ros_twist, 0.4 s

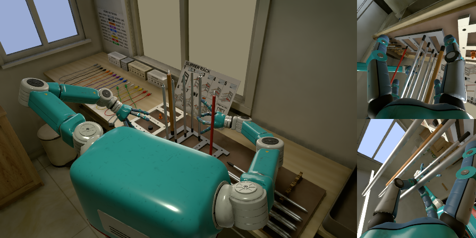R 544 83 202, -16 99 0, -99 -16 1, 5, tips 0 -8 122, 98 0 107, 0 10 122, -97 0 108. L 377 321 191, 23 -72 -66, 9 69 -72, 126, tips 0 73 123, 73 0 123, 0 -73 123, -73 0 123. Base. Camera -363 -321 946, 69 40 -61, 48 -88 -3

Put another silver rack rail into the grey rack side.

right_twist: {linear: {x: -0.031, y: -0.015, z: -0.009}, angular: {x: 0.00, y: 0.00, z: 0.00}}
right_gripper: {position: 0.000}
right_thumb: {thumb_x: 0.000, thumb_y: 0.000, thumb_z: 0.000}
right_index: {index_x: 0.000, index_y: 0.000, index_z: 0.000}
right_middle: {middle_x: 0.000, middle_y: 0.000, middle_z: 0.000}
right_ring: {ring_x: 0.000, ring_y: 0.000, ring_z: 0.000}
left_twist: {linear: {x: 0.000, y: 0.000, z: 0.000}, angular: {x: 0.00, y: 0.00, z: 0.00}}
left_gripper: {position: 0.126}
left_thumb: {thumb_x: 0.000, thumb_y: 0.000, thumb_z: 0.000}
left_index: {index_x: 0.000, index_y: 0.000, index_z: 0.000}
left_middle: {middle_x: 0.000, middle_y: 0.000, middle_z: 0.000}
left_ring: {ring_x: 0.000, ring_y: 0.000, ring_z: 0.000}
cmd_vel: {linear: {x: 0.000, y: 0.000}, angular: {z: 0.000}}
